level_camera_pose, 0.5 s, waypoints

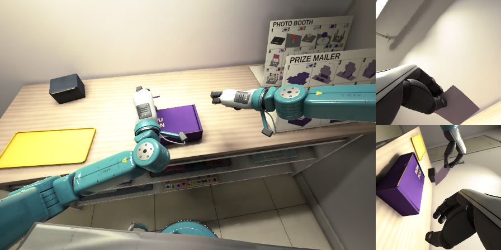R 124 412 396, -15 77 62, -95 -29 14, 30, tips 15 25 125, 21 69 125, 4 69 125. L -132 364 368, -20 58 79, 23 81 -53, 0, tips 15 -43 124, 21 -53 125, 4 -54 125. Base. Head 5 54. Camera 563, 0 81 58, 100 0 0
R531603349485577562405471514030t500500500i500500500m500500500 L467591342480558579523581447000t500500500i500500500m500500500 B500500500 E500500

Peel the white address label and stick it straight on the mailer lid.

L485591339480558579523581447000t501489495i499509496m500503499
